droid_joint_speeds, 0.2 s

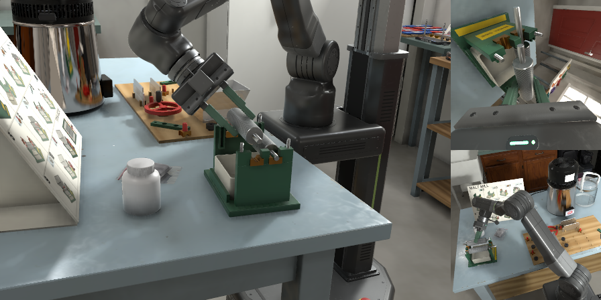R joints -35 50 53 49 91 137, 471 444 970, -57 53 -63, -71 7 70, 32. Torso joints 398. Base. Camera 823 1241 1256, -35 -86 -36, -93 37 3

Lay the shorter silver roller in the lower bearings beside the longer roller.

[0.00, 0.03, 0.01, 0.00, -0.03, -0.03, 1.00, 0.000, 0.000, 0.000, 0.00]
